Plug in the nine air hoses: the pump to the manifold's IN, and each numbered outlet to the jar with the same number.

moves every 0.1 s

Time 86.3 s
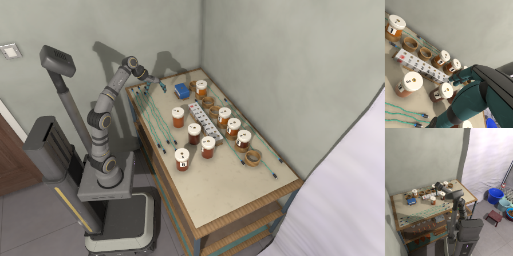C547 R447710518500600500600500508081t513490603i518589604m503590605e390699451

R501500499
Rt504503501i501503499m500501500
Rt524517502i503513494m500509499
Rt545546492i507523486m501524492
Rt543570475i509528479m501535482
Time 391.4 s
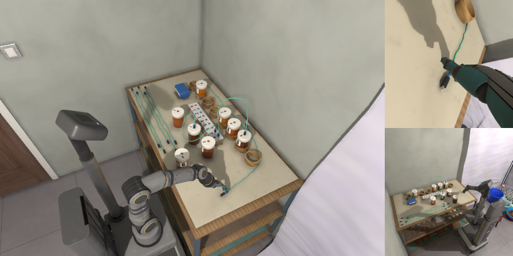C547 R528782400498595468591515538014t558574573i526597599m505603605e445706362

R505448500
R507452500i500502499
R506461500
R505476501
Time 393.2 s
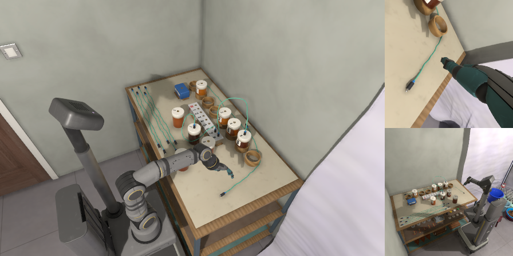C547 R530747400498595468591515538017t558574573i526600597m505606603e443692360

R501474499e500474500
R501475500e500474500
R500475500e500474501
R500474500e500474500
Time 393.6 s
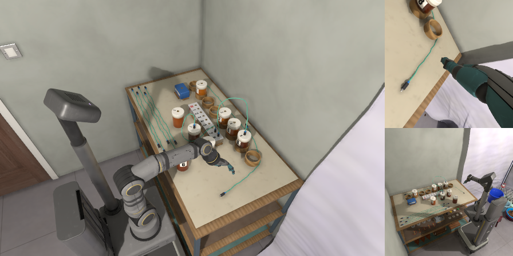C547 R530738400498595468592515538017t558574573i526600597m505606603e443683360

R500475499e500474500
R501473499e501474500
R501474499e501474501
R501474500e501474501
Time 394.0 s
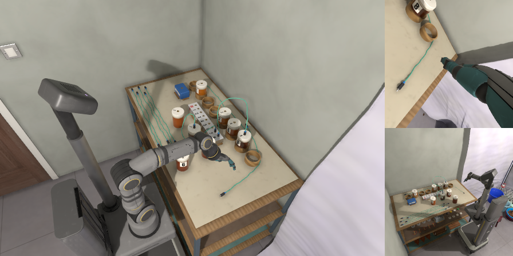C547 R530729400498595468592515538017t558574573i526600597m505606603e443674360

R501475500e501474501
R501474500e501474500
R501474500e500474500
R501475500e500474500
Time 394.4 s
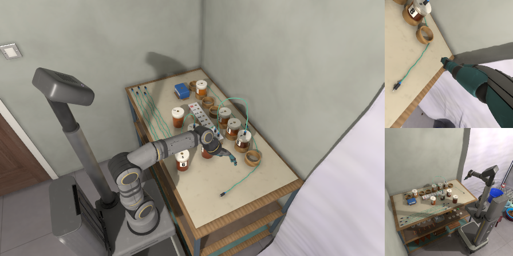C547 R530720400498595468592515538017t558574573i526600597m505606603e443665360

R500477500e500474501
R501482499e501476501
R501489499e501483500
hold
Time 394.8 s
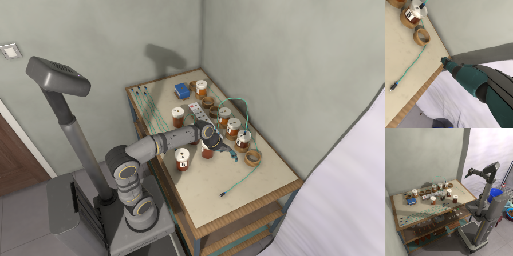C547 R530713400498595468592515538017t558574573i526600597m505606603e443656360

hold
R500499500
hold
hold
hold
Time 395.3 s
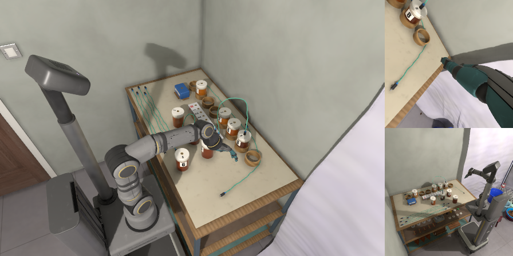C547 R530713400498595468592515538017t558574573i526600597m505606603e443656360

Rt501498501i499499500
Rt505484510i496497502m499485504
Rt497457526i492494505m499452498
Rt472432531i490491506m500434475
Rt454432522i492491505m501447457
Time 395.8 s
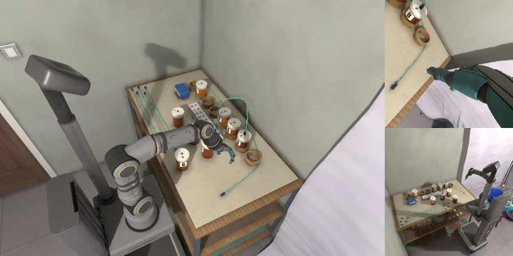C547 R530713400498595468592515538028t557539595i519596601m504562602e443656360

Rt457452509i494493503m502474461
Rt474474498
Rt489489497
Rm500500497
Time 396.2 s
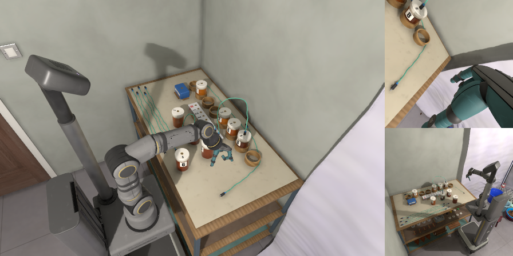C547 R530713400498595468592515538059t515492604i513589604m505536564e443656360

R504503499499501500500t498507501i500495502
R509510499498505499500t499514501i500490502
R516519498497510498500t499515501i500485501
R523529497495515496500t500512500i500488500
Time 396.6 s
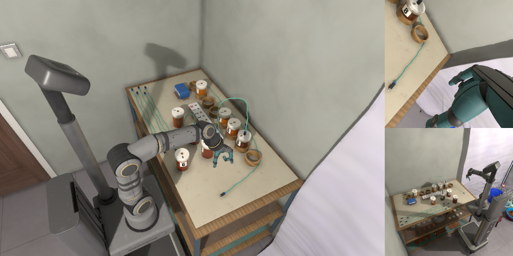C547 R532716399497594466593515533043t513502605i513579606m505536562e446656362

R526535496494519495500t500511500i500490500
R526539495493520495500t500513500i500489500
R524539495493521495500t500513500i500488500
R521539495493520496500i500489500
